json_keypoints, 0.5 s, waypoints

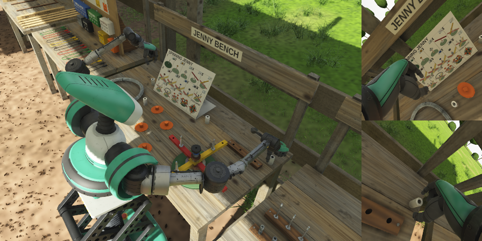R 749 -363 58, 1 -2 -100, 100 1 1, 38, tips 15 10 125, 15 83 126, 7 44 74, -10 40 66, -22 39 59. L 559 442 296, 2 1 -100, -100 9 -2, 16, tips 15 -25 124, 15 -68 126, 7 -43 74, -10 -40 66, -21 -39 59. Base. Camera -146 -761 1081, 45 59 -67, 79 -61 0
{"right": {"points": [748.1, -360.7, 177.5, 719.6, -363.2, 57.3, 778.1, -362.9, 57.7], "thumb": [14.8, 10.0, 124.6], "index": [14.7, 83.0, 125.7], "middle": [6.6, 43.9, 73.8], "ring": [-10.1, 40.2, 66.0], "little": [-21.8, 39.4, 59.2]}, "left": {"points": [556.4, 441.1, 416.3, 541.5, 443.5, 295.9, 577.3, 440.4, 296.7], "thumb": [14.6, -24.7, 124.2], "index": [14.7, -68.2, 125.6], "middle": [6.7, -43.1, 73.8], "ring": [-9.7, -40.5, 65.7], "little": [-21.0, -39.2, 59.5]}, "base": [0.0, 0.0, 0.000]}

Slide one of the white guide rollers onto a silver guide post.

{"right": {"points": [748.8, -359.5, 161.8, 735.1, -361.8, 41.8, 764.4, -361.7, 42.0], "thumb": [14.7, 29.3, 124.6], "index": [15.7, 59.2, 125.8], "middle": [6.6, 43.9, 73.9], "ring": [-10.1, 40.4, 65.7], "little": [-21.4, 39.4, 58.9]}, "left": {"points": [556.8, 440.9, 416.4, 541.8, 443.2, 296.0, 577.5, 440.2, 296.8], "thumb": [14.7, -25.1, 124.0], "index": [14.6, -68.6, 125.4], "middle": [6.6, -43.4, 73.8], "ring": [-9.8, -40.8, 64.9], "little": [-20.7, -39.3, 59.6]}, "base": [0.0, 0.0, 0.001]}
